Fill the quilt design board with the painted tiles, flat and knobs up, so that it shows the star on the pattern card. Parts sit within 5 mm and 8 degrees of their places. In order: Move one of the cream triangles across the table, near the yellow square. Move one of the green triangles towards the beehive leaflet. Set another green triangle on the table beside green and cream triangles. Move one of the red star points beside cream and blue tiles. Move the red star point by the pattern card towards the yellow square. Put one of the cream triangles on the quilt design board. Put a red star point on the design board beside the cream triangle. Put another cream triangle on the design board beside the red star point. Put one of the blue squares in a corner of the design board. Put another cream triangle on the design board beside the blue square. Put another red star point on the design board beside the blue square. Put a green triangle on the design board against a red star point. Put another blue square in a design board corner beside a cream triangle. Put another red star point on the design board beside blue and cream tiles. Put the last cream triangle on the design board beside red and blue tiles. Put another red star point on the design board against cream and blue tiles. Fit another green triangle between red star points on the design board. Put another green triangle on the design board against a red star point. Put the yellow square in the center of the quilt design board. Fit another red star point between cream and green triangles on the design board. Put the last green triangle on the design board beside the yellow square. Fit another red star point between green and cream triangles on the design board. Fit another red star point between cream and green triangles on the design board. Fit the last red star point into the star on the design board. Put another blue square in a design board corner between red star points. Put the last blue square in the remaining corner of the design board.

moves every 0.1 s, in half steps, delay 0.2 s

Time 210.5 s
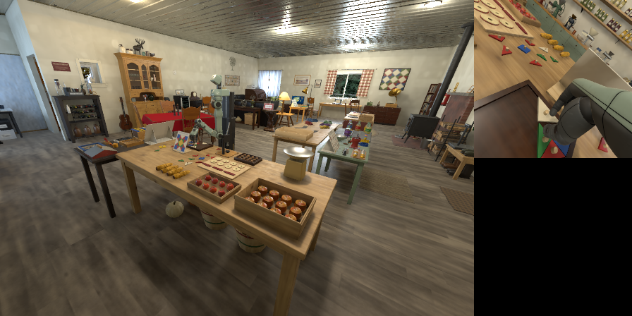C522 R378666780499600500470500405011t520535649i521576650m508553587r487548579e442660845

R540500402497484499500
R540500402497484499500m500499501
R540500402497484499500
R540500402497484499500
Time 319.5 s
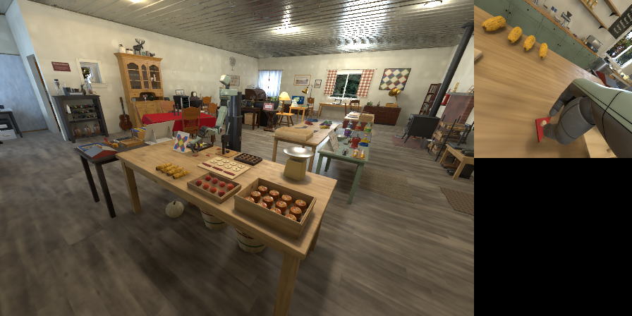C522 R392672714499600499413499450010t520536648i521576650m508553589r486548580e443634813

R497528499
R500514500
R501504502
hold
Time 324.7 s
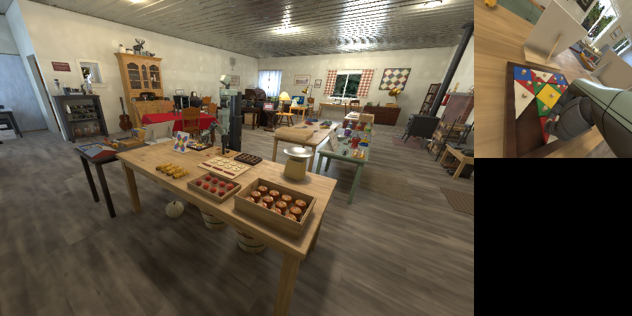C522 R404674803499600500402499478000t519541649i522567651m508553580r486550571e466660882

R500498500t500502500i500498500
Rt500499500i500500499
Ri500501500
Rt500500499i500503500
Rt500500499i499507501
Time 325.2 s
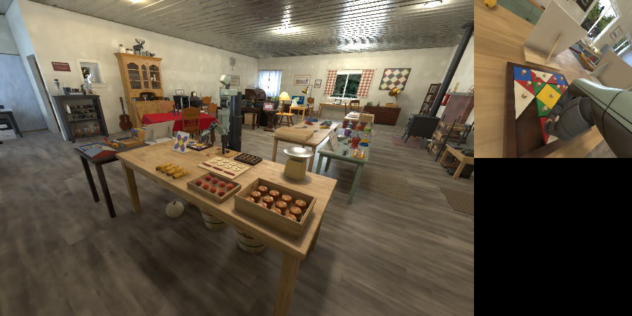C522 R404674803499600499402499478002t519538650i522566651m508553580r486550571e466660882

R500498500t501499500i499510501
R502494499t501495500i499513499m500500503r500499502
R504476498500498500500t500494499i498516499m500500506r500499505
R511458495500494500500t500497500i499509499m500500507r500499506
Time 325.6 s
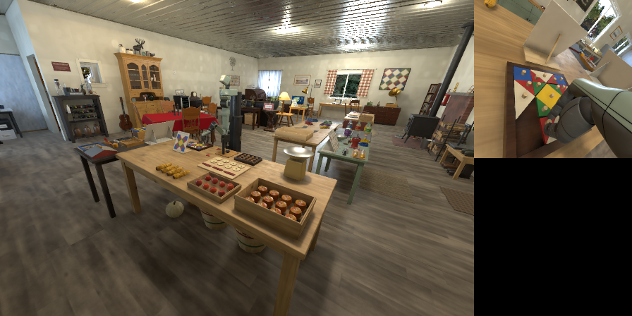C522 R404674803499600499402499478005t519537649i522569652m508553580r486550572e466660882

R538460477500486500500t500501500i500501499m500500503r500499505
R569474459500476500500m499500503r500499503
R584488452500472500500t500503500r500500502
R588496451502470499500
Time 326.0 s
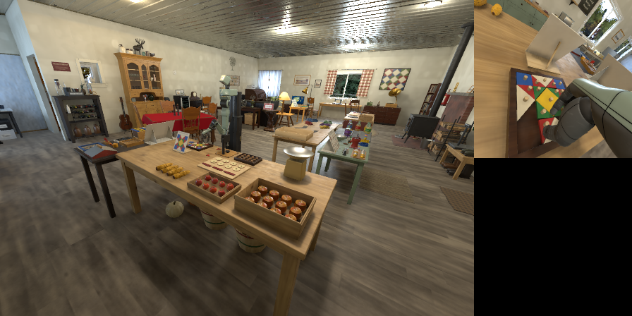C522 R410666800499600499404499470013t519533649i521579651m508553587r486548578e464660878

R587500449502468499500m500500501
R587500449499468498500
R588502451499470498500
R586506451501470497500
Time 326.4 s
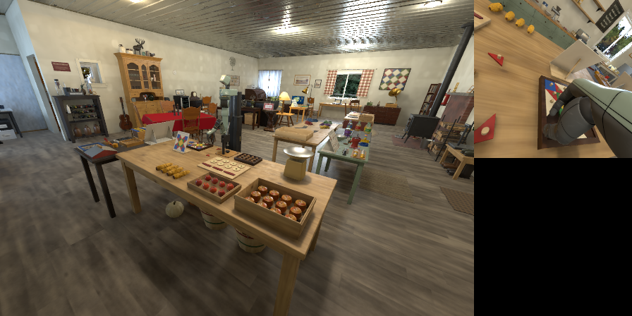C522 R429665789498600500414498449010t519535649i521577650m508552589r486549579e463660876

R577514455501472497500
R562520462499478498500
R536528478498486496500
R512534493
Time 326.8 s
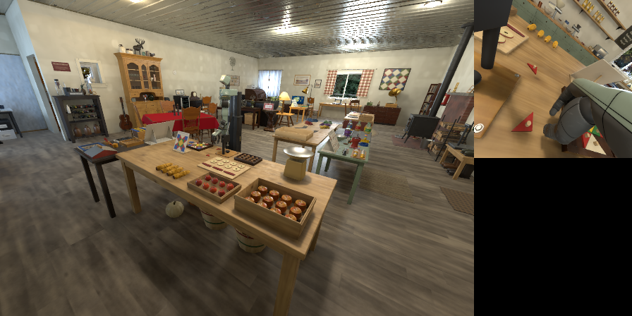C522 R447667779498600500426499433010t519535649i521577650m508552589r486549579e464660872

R502524499
hold
hold
hold
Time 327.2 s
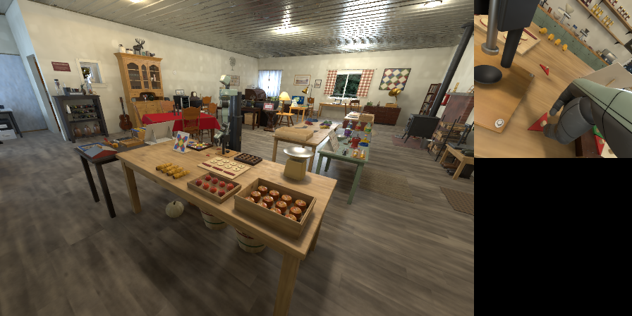C522 R450672777499600500429499430010t519535649i521577650m508552589r486549579e464660875

R499516498
R498532496
R499532498
R500524500
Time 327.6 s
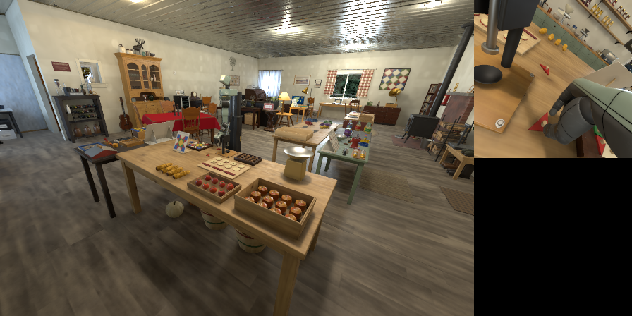C522 R450675776499600500429499430010t519536649i521577650m508552589r486549579e464660876

R500514500
hold
hold
Rt500502500i500499500
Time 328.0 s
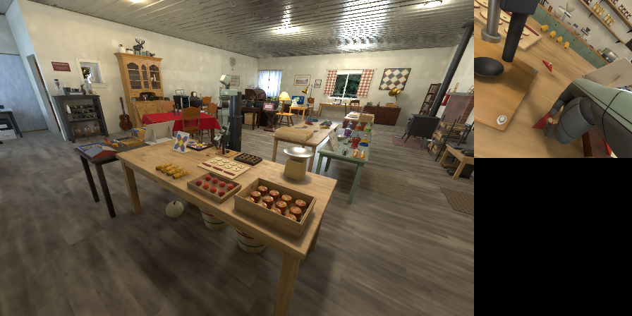C522 R450679776499600500429499430010t519536649i521577650m508552589r486549579e464660878

Rt500506500i500495500
hold
Rt500506500i500495500
R500500500t500503500i501495500
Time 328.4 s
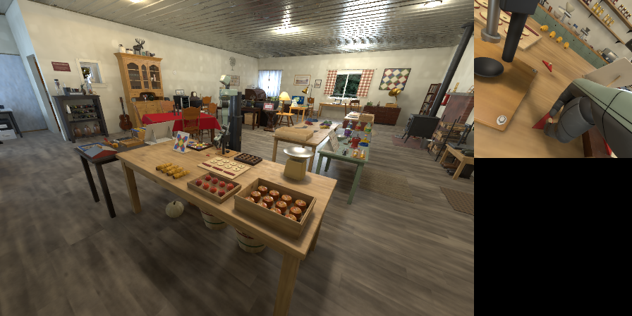C522 R450679776499600500429499430004t520540649i521574650m508552589r486549579e464660878

Rt500500499i501495500
R500500500i501495500
Rt500504499i500498499
Rt500509498i500496498m500500497r500500497
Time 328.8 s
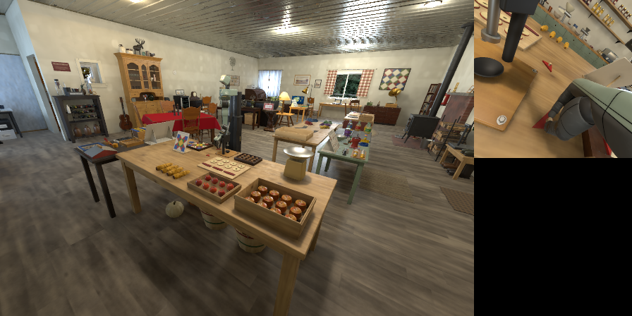C522 R450679776499600500429499430001t519540649i522569651m508552589r486549579e464660878

Rt501509498m500500496
R500494500t501506499r500500496
R500472500m500500496r500500497
R495448502m500500496r500500497
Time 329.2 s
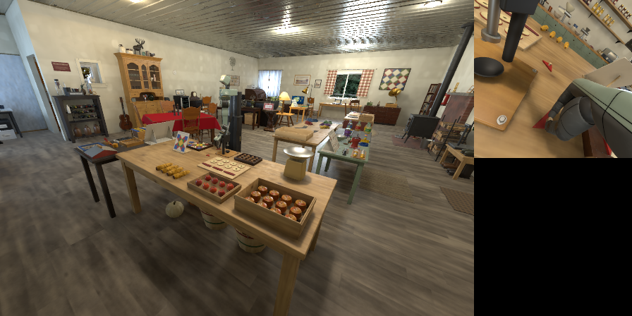C522 R450679776499600500429499430000t519543648i521570650m508553586r486549576e464660878

R464442513500506500500m500500496r500501497
R431448526500512500500
R409468536501514502500
R400484540501514502500
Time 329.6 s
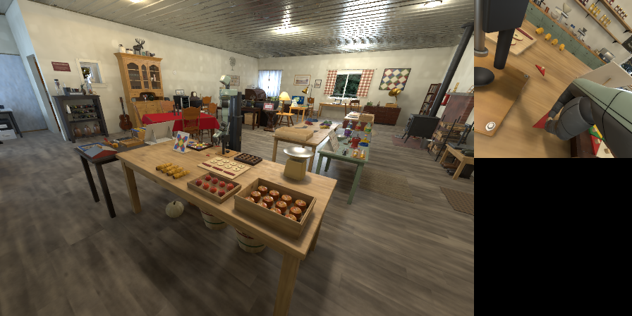C522 R442667779500600499426499433000t519543649i521570650m508553581r486550573e464660874

R397494539501514502500
R399498538501516502500
R405502537501516502500
R416504533501514502500
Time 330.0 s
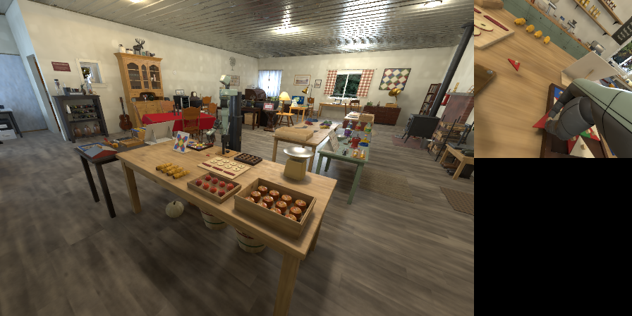C522 R420665788500600499419499441000t519543649i521570650m508553581r486550572e463660875

R445514520
R475524509501504502500
R493520503
hold
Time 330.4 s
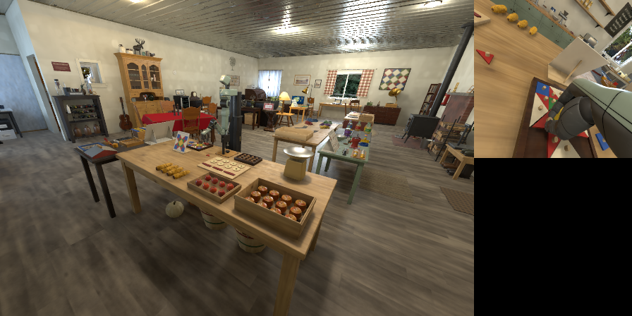C522 R408668793500600500416500446000t519543649i521570650m508553581r486550572e463660876

hold
hold
R499512498
R499522498500498500500
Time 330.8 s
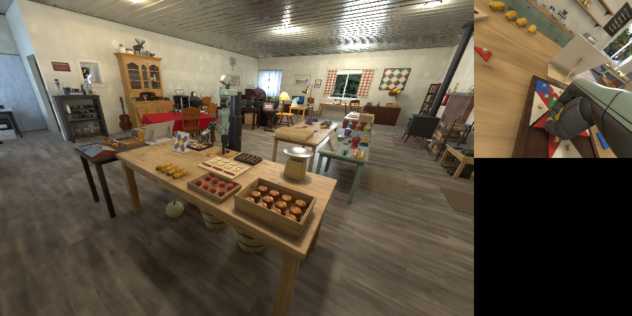C522 R408669793499600500415499447000t519543649i521570650m508553581r486550572e463660877

R500520500
R500514500
R500512500
R500510500
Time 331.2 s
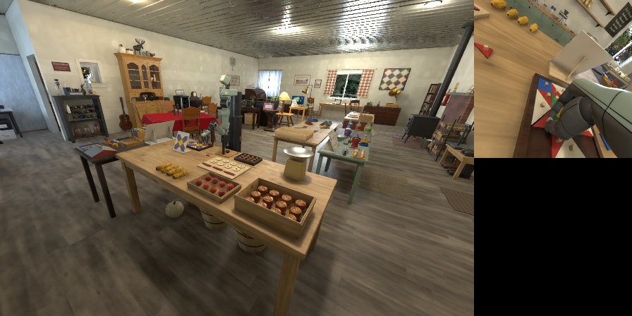C522 R407673792499600500416499446000t519543649i521570650m508553581r486550572e464660879

R499506498498502501500
R497502497498504501500
R497502497500504500500
hold
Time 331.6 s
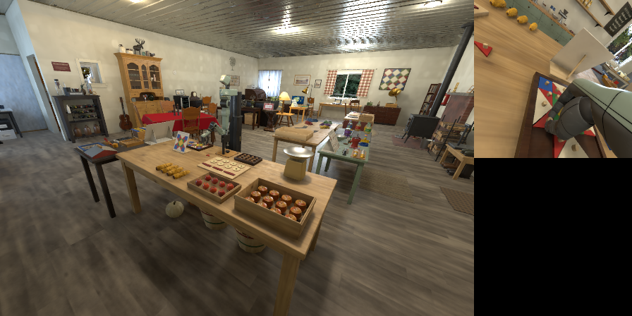C522 R407674792499600499415499447000t519543649i521570650m508553581r486550572e465660879

hold
hold
Rt500502499i500497499r500500499
Rt499500500i500499500r500500501
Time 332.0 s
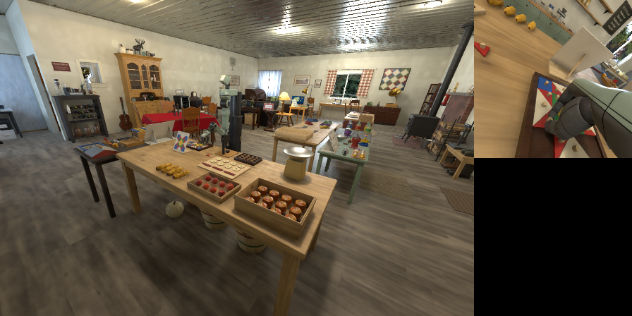C522 R407675792499600499415499448000t519543649i521570650m508553581r486550572e464660879

R500498500t500499500i500501500r500500501
Rr500500501
Rt501499500i500501500
Ri500502500r500500499
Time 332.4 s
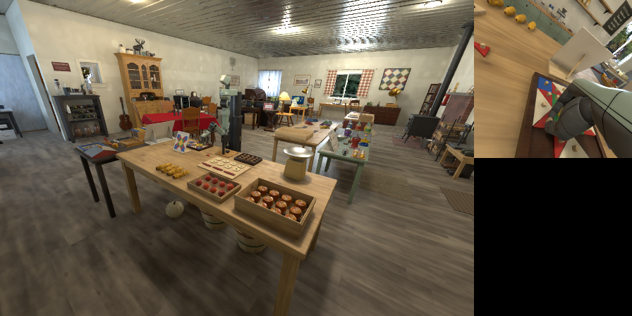C522 R407674792499600499415499448001t519542649i521571650m508553581r486550573e464660879

Rt500495500i499505500r500500499
R500496500t500494500i499506500m500500503r500499503
R501474497500498500500t500495500i499504500r500499505
R504454489500494500500t500498500r500499506
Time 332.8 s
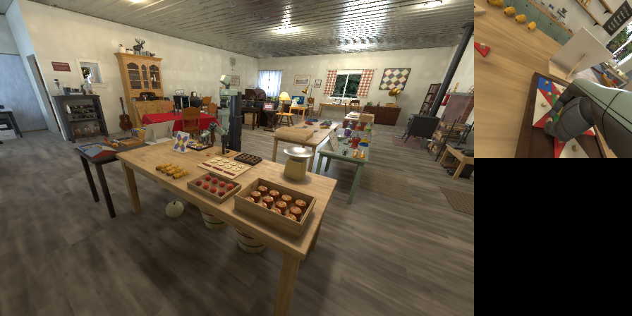C522 R407674792499600499415499448007t519538649i521575650m508553582r486549573e464660879

R510458463500484500500m500500503
R515474439502472499500r500500502
R517486429502466499500m500500503r500500501
R519494428500464500500m500500503r500500501
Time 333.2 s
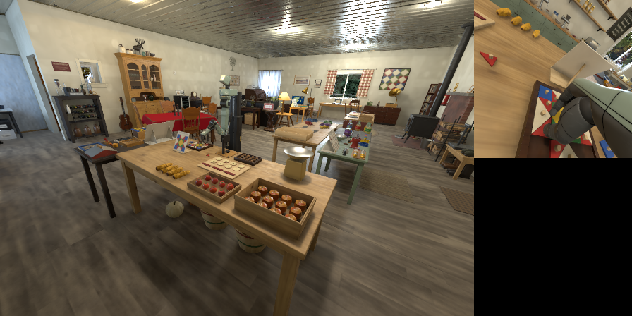C522 R409666785499600500422499438010t519536649i521577650m508553586r486548579e460659870

R519498428500464500500
R519498428500466500500m500500502
R518500427497466499500
R520500426497464499500m500500501
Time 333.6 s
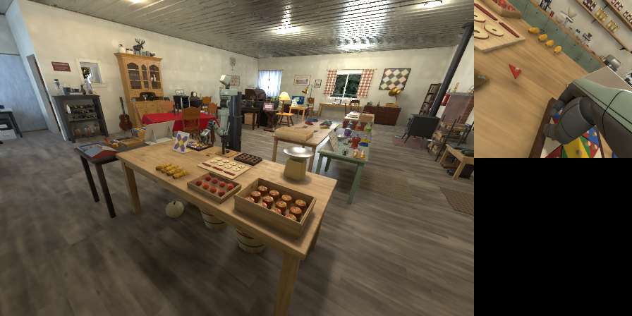C522 R413665769499600501441500419010t519536649i521577650m508552589r486548580e456658859

R519500428497464499500
R519500428497466499500
R518500427499466498500
R518500427500464500500
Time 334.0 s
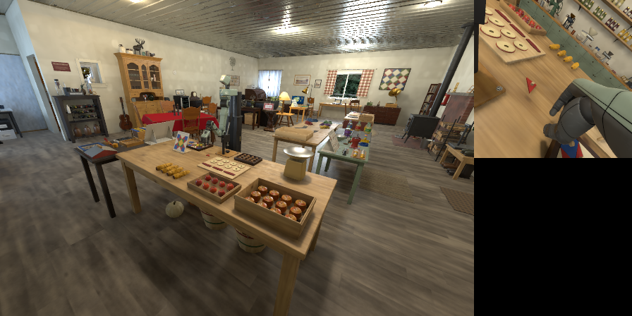C522 R417665753499600500464500407010t519536649i521577650m508552589r486548580e452655849

R518500427498464501500
R519500428497466499500
R519502428497466499500
R519504428497466499500
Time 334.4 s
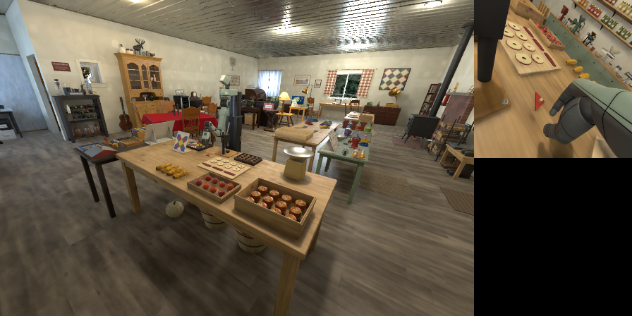C522 R421665737499600500490500400010t519536649i521577650m508552589r486548580e447650836

R518510435499468498500
R513518446498474501500
R508528468498484501500
R503534488
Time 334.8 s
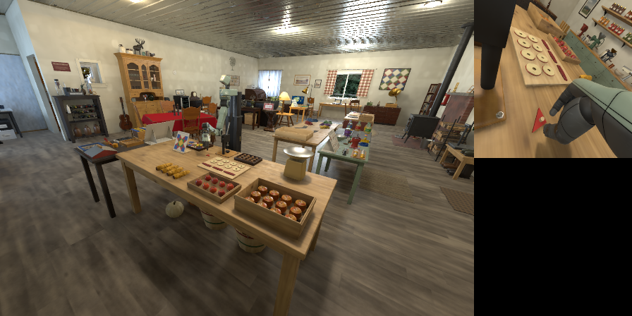C522 R424667722499600500514501401010t519536649i521577650m508552589r486548580e444643825

R499524498
hold
hold
hold
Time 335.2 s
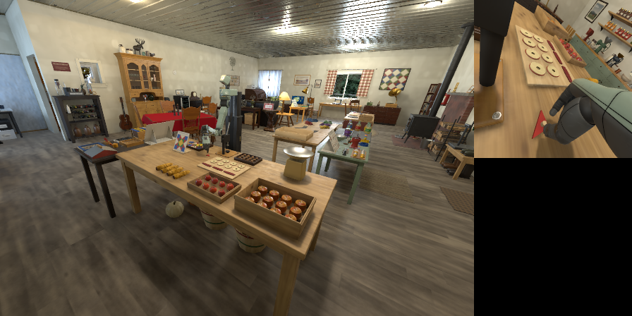C522 R425672721499600500517500401010t519536649i521577650m508552589r486548580e444643825

R500518500
R499534498
R500536500
R500526500
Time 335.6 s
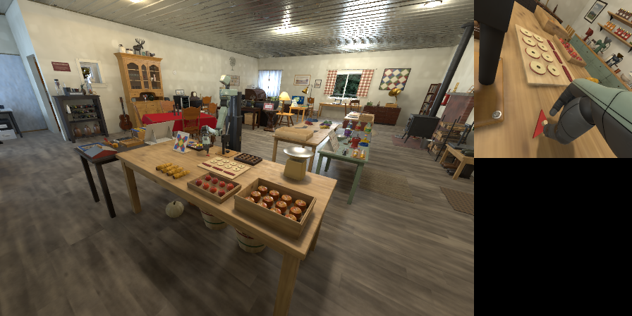C522 R425676720499600500517500401010t519536649i521577650m508552589r486548580e444644826

R500514500
hold
hold
Rt500503500i500498500
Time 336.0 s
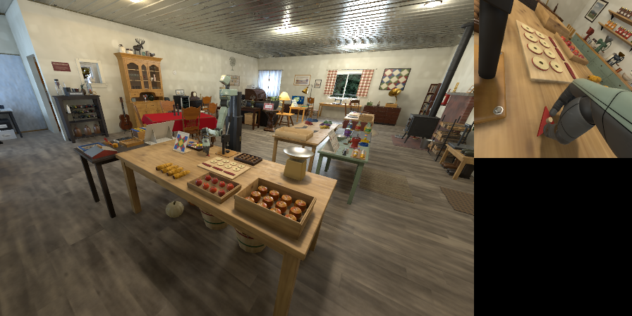C522 R425679720499600500517500401010t519536649i521577650m508552589r486548580e445645827

Rt500506500i501494500
hold
Rt500506500i500499500
Rt500501499i500498499
Rt501505498i501494498m500500499r500500499
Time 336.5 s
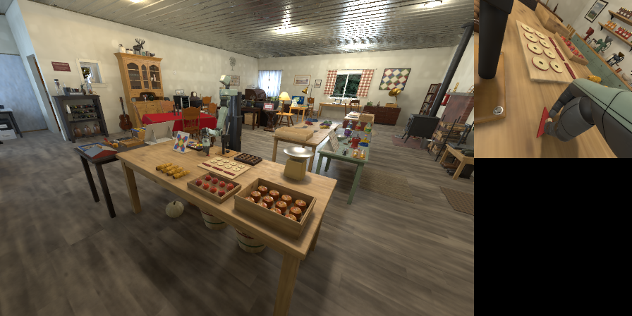C522 R425679720499600500517500401003t519540649i521573651m508552589r486548580e445645827

R500496500t500505498i501493498m500499496r500500496
R500474500t500503499i500496499
R498448505i500497500m500500496r500500496
R487438534500502500500m500500497r500501497
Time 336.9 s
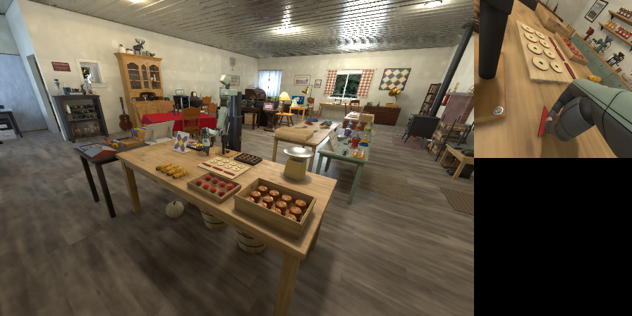C522 R425677720499600500517500401000t519543648i521570649m508552586r486549576e445644827

R476446565m500501497
R468464586501504497500
R463482595502506499500
R461496600502506499500
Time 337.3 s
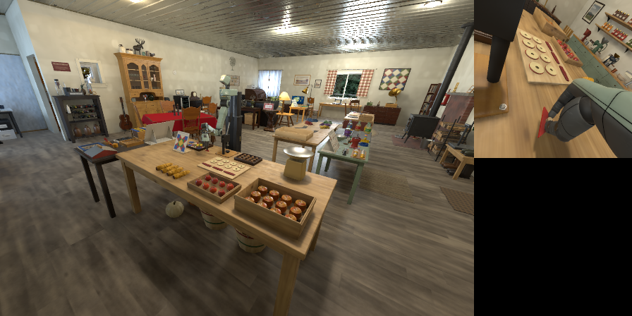C522 R420665732499600499515499401000t519542648i521570650m508553583r486549573e443647832

R462502602502504499500t501504500i501496499m500500499r500500499
R462502602502504499500t501505499
R462502602502504499500m500500498r500501498
R462502602504504498500i501495499
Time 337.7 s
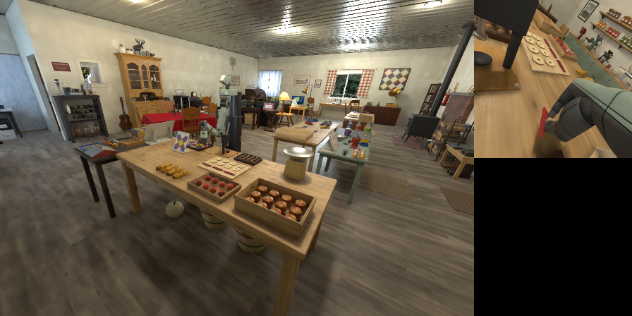C522 R412665754499600498511498401000t520543649i522570650m508553582r486549573e444653847

R461502600504506500500
R461502600503506501500
R462502602502504499500
R461502600502504499500
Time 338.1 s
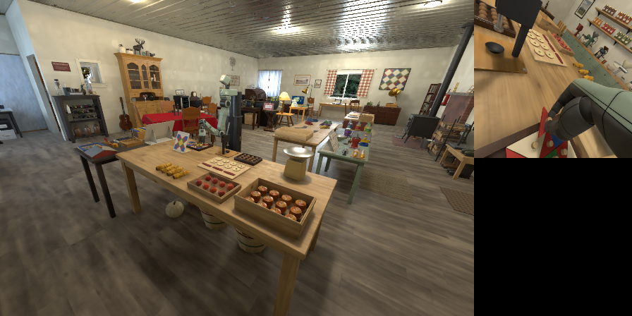C522 R404665776499600498507498400000t520543648i522570651m508553581r486550571e446657859

R461502600504506498500
R462502602504506500500
R461502600503504501500
R464502592502504499500
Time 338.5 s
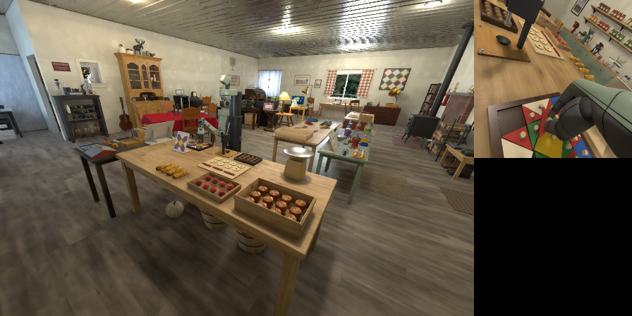C522 R395665798499600499503499400000t520543648i522569651m508553581r486550571e448658867

R469502579502504499500
R481516552
R493526523
R498520505
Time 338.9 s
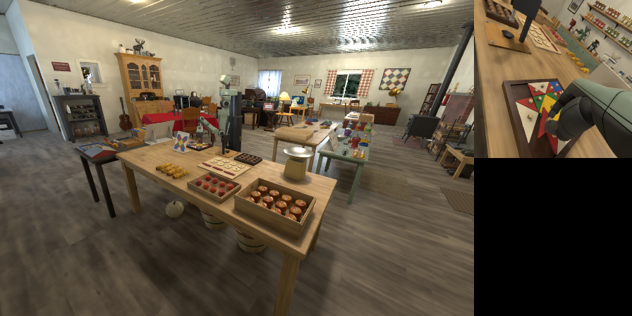C522 R389666815499600498500498400000t520543648i522569651m508553581r486550571e450659872

Rt501504499i500497498
Rm500500501r500499501
hold
R500502500503502501500i500496499
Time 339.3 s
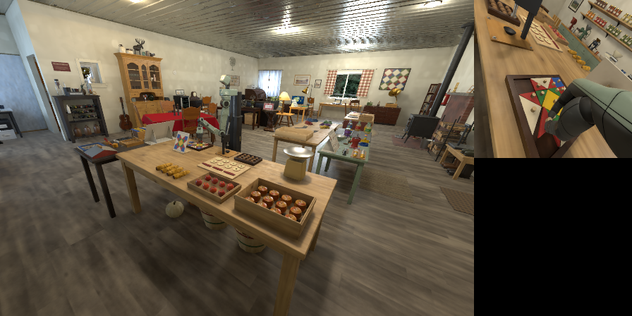C522 R389669816499600499500499400000t520543648i522570650m508553581r486550571e451659872

R499512498500510500500
R497520497500518500500
R499520498
R499514498500504500500
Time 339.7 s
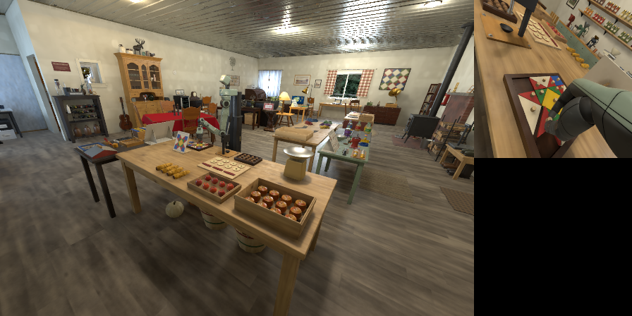C522 R388671815499600500493500400000t520543648i521570650m508553581r486549572e454659873

R499512498
R502510499
R505506496
R508502492
